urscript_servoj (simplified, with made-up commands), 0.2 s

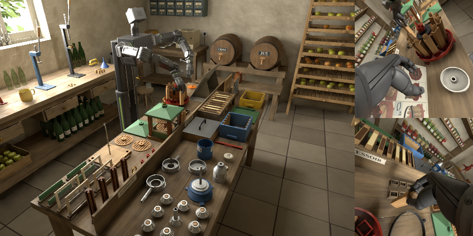R joints 97 26 -121 103 53 -76 120, 542 -118 182, 0 1 -100, 86 -50 0, 11, tips 13 26 104, 20 49 105, 6 49 105, -8 35 48, -18 35 43. L joints 99 73 -125 116 100 -31 -31, 431 244 179, 0 0 -100, -48 88 0, 47, tips 12 -9 105, 20 -68 105, 5 -69 106, -8 -34 56, -18 -33 50. Torso joints 842. Base. Camera 1334 -1715 907, -41 78 -47, 89 46 -2
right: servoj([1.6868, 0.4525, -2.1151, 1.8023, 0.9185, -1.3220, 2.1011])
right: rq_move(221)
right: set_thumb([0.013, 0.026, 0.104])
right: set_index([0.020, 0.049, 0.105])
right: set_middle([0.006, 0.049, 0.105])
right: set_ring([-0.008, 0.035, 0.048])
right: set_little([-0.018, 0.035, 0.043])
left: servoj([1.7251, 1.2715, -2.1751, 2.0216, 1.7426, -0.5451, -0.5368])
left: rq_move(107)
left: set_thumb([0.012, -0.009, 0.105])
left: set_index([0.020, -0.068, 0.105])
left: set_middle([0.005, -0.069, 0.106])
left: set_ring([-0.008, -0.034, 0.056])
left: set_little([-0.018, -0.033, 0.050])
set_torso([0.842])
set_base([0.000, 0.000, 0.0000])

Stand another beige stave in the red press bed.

right: servoj([1.7475, 0.2222, -2.1659, 1.8073, 1.1228, -1.4480, 2.4176])
right: rq_move(255)
right: set_thumb([0.015, 0.046, 0.096])
right: set_index([0.018, 0.038, 0.101])
right: set_middle([0.005, 0.041, 0.102])
left: servoj([1.7298, 1.2748, -2.1738, 2.0252, 1.7430, -0.5499, -0.5350])
left: rq_move(105)
left: set_thumb([0.012, -0.010, 0.105])
left: set_index([0.020, -0.069, 0.105])
set_torso([0.840])
set_base([0.000, 0.000, -0.0001])
